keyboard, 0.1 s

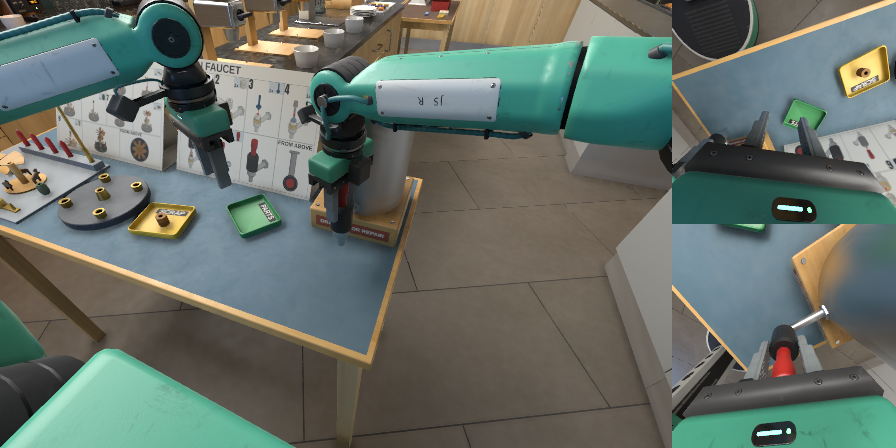R 10 363 427, -1 100 1, 64 -1 77, 40. L -202 297 438, 0 100 0, -68 0 73, 43. Camera 508, 0 69 73, 100 0 0

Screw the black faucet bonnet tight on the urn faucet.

R> q11 z13 L> d1
